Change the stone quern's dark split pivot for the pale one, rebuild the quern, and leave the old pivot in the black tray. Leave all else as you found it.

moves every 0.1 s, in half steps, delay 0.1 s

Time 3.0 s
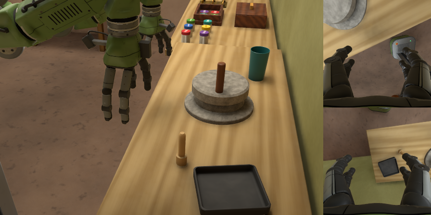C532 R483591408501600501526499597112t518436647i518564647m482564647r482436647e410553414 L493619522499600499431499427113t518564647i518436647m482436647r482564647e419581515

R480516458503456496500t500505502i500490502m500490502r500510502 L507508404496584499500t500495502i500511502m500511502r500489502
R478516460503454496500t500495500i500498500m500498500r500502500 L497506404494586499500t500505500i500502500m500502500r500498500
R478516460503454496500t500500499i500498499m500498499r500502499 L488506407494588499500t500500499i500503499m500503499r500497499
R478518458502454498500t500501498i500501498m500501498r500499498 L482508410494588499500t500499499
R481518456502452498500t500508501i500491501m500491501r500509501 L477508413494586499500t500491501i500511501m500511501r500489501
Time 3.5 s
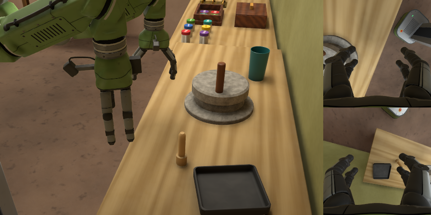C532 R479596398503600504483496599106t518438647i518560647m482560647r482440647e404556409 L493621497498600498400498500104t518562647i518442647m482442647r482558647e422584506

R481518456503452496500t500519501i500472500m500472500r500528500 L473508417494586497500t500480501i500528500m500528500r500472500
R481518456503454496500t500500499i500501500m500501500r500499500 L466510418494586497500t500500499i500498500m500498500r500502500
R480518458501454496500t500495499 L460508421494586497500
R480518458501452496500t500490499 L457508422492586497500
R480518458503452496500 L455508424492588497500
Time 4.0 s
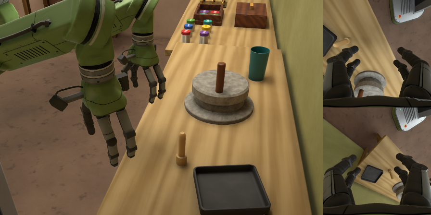C532 R475602386503600508442495581096t518443647i518555648m482555648r482445648e401558402 L485624474497600495432502573095t518557647i518445648m482445648r482555648e418588499

R480516458503454496500 L453508426495588495500t500501500
R482518459503454496500 L451510426495586493500
R482518459503452496500 L451510426493586493500
R482518459503452496500 L453508428495586493500
R482518459501454496500 L453508428495586493500e485508477
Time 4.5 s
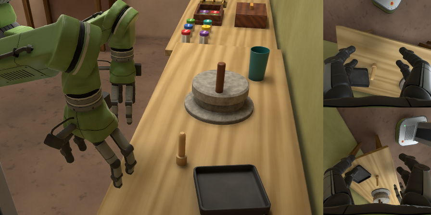C532 R471607375502599512412496548101t518441647i518559647m482559647r482441647e399560396 L473627454498600492507508599101t518559646i518442647m482442647r482558647e411594493

R482516461501456496500 L457510428495586493500e485502477
R481516465503458496500 L460508433495588491500e489502478
R485514469503462496500e502502486 L467506438496588489500e492504476
R486512472500466498500e504504488 L472506445496586489500e495504479
R488510476500470498500e505504491 L477504452498582490500e497500479
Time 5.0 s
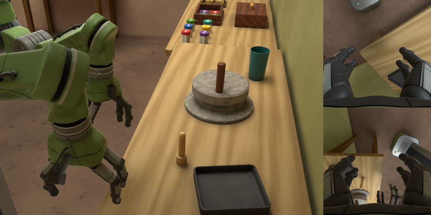C532 R467611365500599515401498511101t518441647i518559647m482559647r482441647e398560390 L463630435499600491578507562101t518559646i518442647m482442647r482558647e407595487

R491508480500476498500 L482504459498578490500e499498482
R492504487500482498500 L487502468497562491500e500500486
R491504491500486498500 L489502478499544494500
R494502497500492500500 L494500489499524496500
R496498501
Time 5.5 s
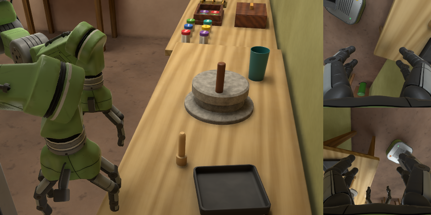C532 R465614360499599515400500492101t518441647i518559647m482559647r482441647e398561387 L460631425501599490600500510101t518559646i518442647m482442647r482558647e406595482

hold
hold
hold
hold
L497496504
R495498503
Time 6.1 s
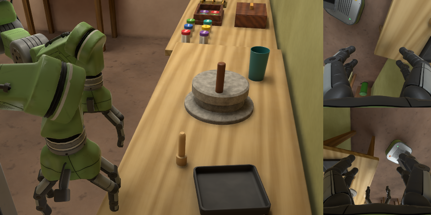C532 R465614360498599515400499491101t518441647i518559647m482559647r482441647e398561387 L460631425501599489600500509101t518559646i518442647m482442647r482558647e406596482

hold
hold
hold
B501502501
B503507504
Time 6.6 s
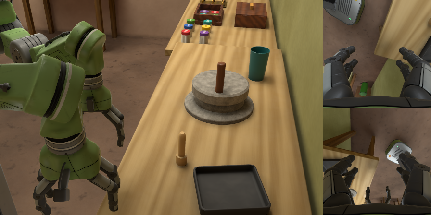C532 R465614360498599515400499491101t518441647i518559647m482559647r482441647e398561387 L460631425501599489600500509101t518559646i518442647m482442647r482558647e406595482

B506516507
B510524511
L504500511 B513533515
R506498513 B516540519
B518546522
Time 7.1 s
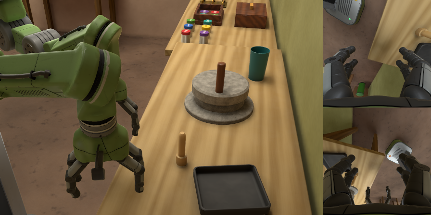C532 R478614373498599515401500488101t518441647i518559647m482559647r482441647e409561396 L470630439502599490599500513101t518559646i518442647m482442647r482558647e414596492

B520551525
B522557527
B523560529
B524563530
B525564531
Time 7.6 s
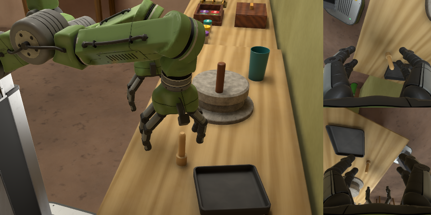C532 R511614411496599515403499478101t518441647i518559647m482559647r482441647e437561425 L496630475503599490597500523101t518559646i518442647m482442647r482558647e433595521

B525565531
B525565531
B524564530
B523561529
B522556527
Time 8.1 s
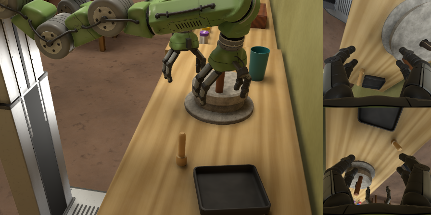C532 R543614458494599514406499467101t518441647i518559647m482559647r482441647e469561464 L522631520504599490594500534101t518559646i518442647m482442647r482558647e453595558

B520551525
B518545522
L496498496 B516539519
B513532515
B510524511
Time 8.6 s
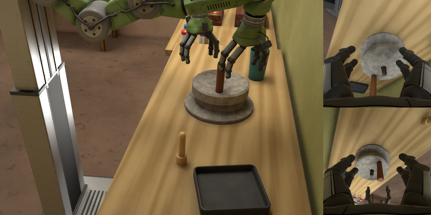C532 R563613495493599513409499459101t518441647i518559647m482559647r482441647e489561495 L536631555505599490591500542101t518559646i518442647m482442647r482558647e466595588

B506516508
B503508504
hold
hold
hold
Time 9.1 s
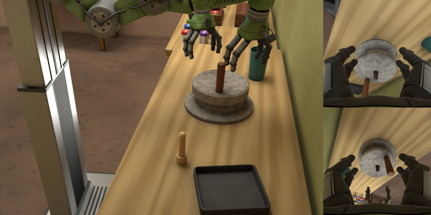C532 R567613504493599513410499457101t518441647i518559647m482559647r482441647e495561505 L539630563505599490590500544101t518559646i518442647m482442647r482558647e469595597

hold
hold
hold
hold
hold
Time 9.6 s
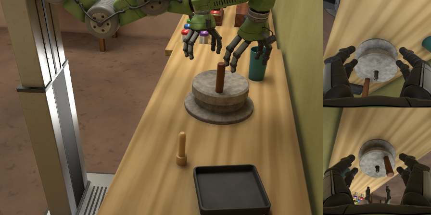C532 R567614503493599513410499457101t518441647i518559647m482559647r482441647e495561505 L539631563505599490590500544101t518559646i518442647m482442647r482558647e469595597

hold
hold
E488509
E462528
E428554
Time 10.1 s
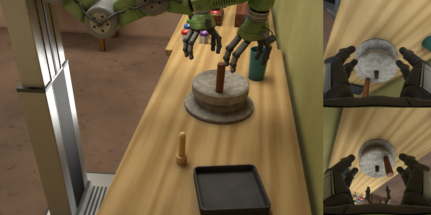C532 R567614503493599513410499457101t518441647i518559647m482559647r482441647e495561505 L539630562505599490590500544101t518559646i518442647m482442647r482558647e469595597

E397578
E378593
E375595
E390584
E420561
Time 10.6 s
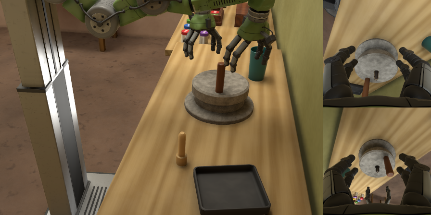C532 R567613503493599513410499457101t518441647i518559647m482559647r482441647e495561505 L539630562505599490590500544101t518559646i518442647m482442647r482558647e469595597

hold
hold
hold
hold
hold
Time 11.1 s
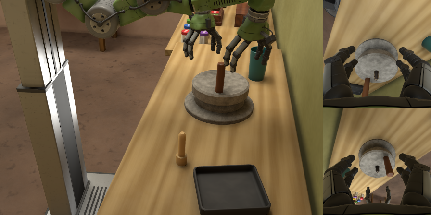C532 R567614503493599513410499457101t518441647i518559647m482559647r482441647e495561505 L539630562505599490590500544101t518559646i518442647m482442647r482558647e469595597

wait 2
R495518504 L501512496
R495540506e502548501 L505526488e507506496
R494564508 L506534486500502500500
R494578508 L505536488
R494582508 L503540491
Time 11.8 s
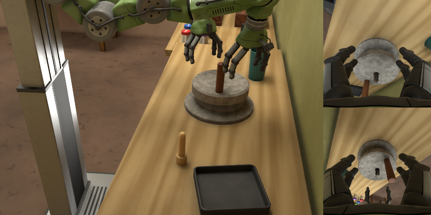C532 R567622504493599513410499457101t518441647i518559647m482559647r482441647e495569505 L540635560504599490590500543101t518559646i518442647m482442647r482558647e470597596

R492582509499502498500 L502542491
R492572509 L500540494498502499500
R493562506 L498536499
R497554503 L497532503
R496550501 L497530503
